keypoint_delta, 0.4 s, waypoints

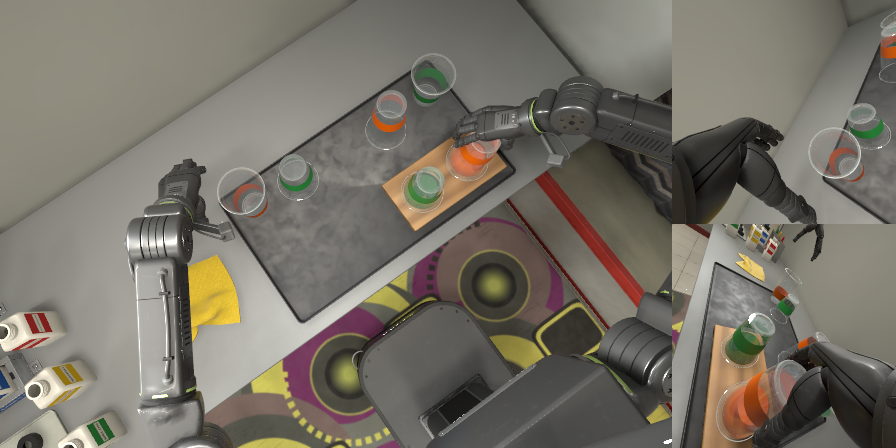R 264 884 299, 0 100 0, -99 0 11, 81, tips 12 -9 103, 18 88 105, 3 88 105, -11 89 102, -23 87 86. L -246 784 174, 0 100 0, 15 0 -99, 81, tips 13 11 103, 17 -89 104, 3 -90 105, -10 -90 102, -24 -88 86. Base. Camera 1025, -2 99 16, 100 2 0

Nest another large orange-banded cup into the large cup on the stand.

R487454506500501499500501501t501499500i500500500m500501500r500500500l500500500 L500500500t499501500i500499499l500500499 B500500500
